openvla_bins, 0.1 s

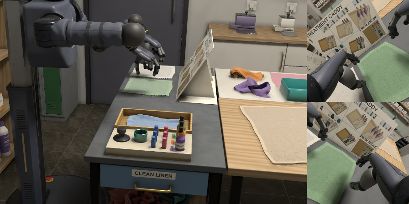R -33 -140 1873, -2 88 47, 100 5 -5, 61, tips 15 9 125, 24 84 125, 6 84 126, -10 40 66, -22 39 59. L -4 -209 2043, -5 96 28, -97 -11 21, 60, tips 15 -9 124, 23 -85 126, 7 -85 125, -10 -40 66, -21 -39 59. Base. Camera 689, 4 -93 -38

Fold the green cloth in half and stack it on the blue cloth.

128 128 128 128 128 128 160 128 128 128 128 128 128 128 128 128 128 128 128 128 128 128 129 129 128 128 129 128 161 128 128 128 128 128 128 128 128 128 128 128 128 128 128 128 128 128 130
